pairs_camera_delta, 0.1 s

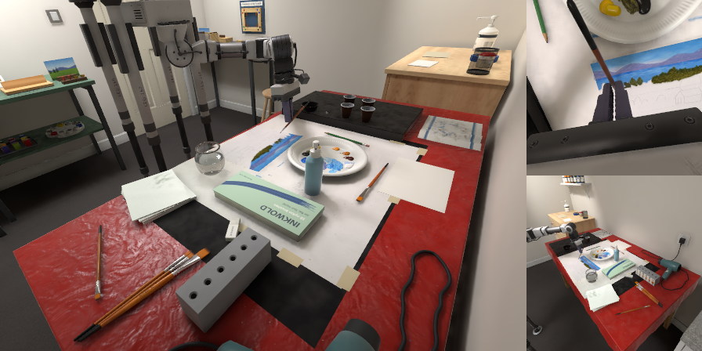R 90 -201 883, 15 87 48, -58 47 -67, 5. Base. Camera 417, -4 -82 -56

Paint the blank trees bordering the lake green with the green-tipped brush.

position x=+0 y=+13 z=-1 grip=-5 | base forward=+0 left=+0 turn_left=+0.0
